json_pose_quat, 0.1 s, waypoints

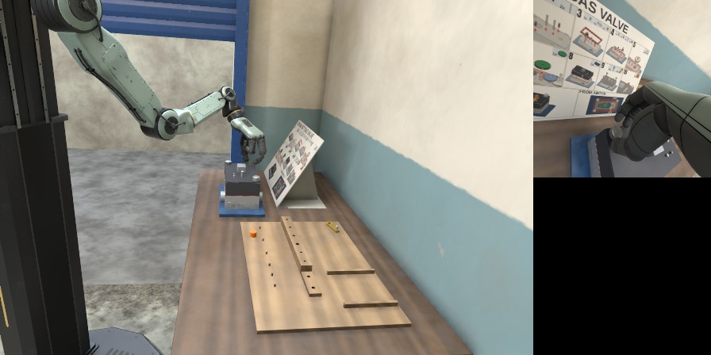R 394 554 946, 3 -1 -100, 94 -33 4, 29, tips 17 31 148, 32 79 150, 8 80 150, -14 50 71. Base. Camera 748 -782 1343, -20 92 -32, 97 23 7
{"arm": {"position": [0.394, 0.554, 0.946], "rotation": [0.015, 0.815, 0.579, 0.010], "gripper": 0.029, "thumb": [0.017, 0.031, 0.148], "index": [0.032, 0.079, 0.150], "middle": [0.008, 0.080, 0.150], "ring": [-0.014, 0.050, 0.071]}, "base": [0.000, 0.000, 0.000]}

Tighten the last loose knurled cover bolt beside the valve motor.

{"arm": {"position": [0.390, 0.552, 0.969], "rotation": [0.015, 0.787, 0.617, 0.010], "gripper": 0.034, "thumb": [0.019, 0.029, 0.149], "index": [0.031, 0.082, 0.150], "middle": [0.008, 0.082, 0.150], "ring": [-0.013, 0.049, 0.078]}, "base": [0.000, 0.000, 0.001]}
